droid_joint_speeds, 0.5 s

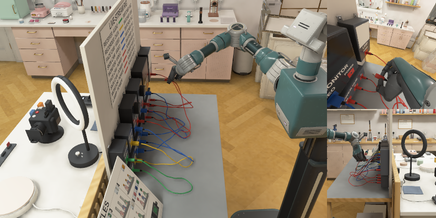R joints 119 69 -127 109 -128 91 -29, 539 -436 198, 48 -9 -87, -18 -98 0, 1, tips 18 35 106, 18 57 108, 7 46 62, -10 43 55, -22 42 50. Torso joints 733. Base. Camera 577 899 972, 0 -81 -58, -100 3 -3

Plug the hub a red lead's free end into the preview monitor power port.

[-0.36, -0.21, 0.21, -0.39, -0.04, -0.21, -0.07, 1.00, 0.004, 0.026, -0.022, 0.006, -0.022, -0.024, 0.000, 0.000, 0.000, 0.000, 0.000, 0.002, 0.000, 0.000, 0.000, 0.002, 0.000, 0.000, 0.000]
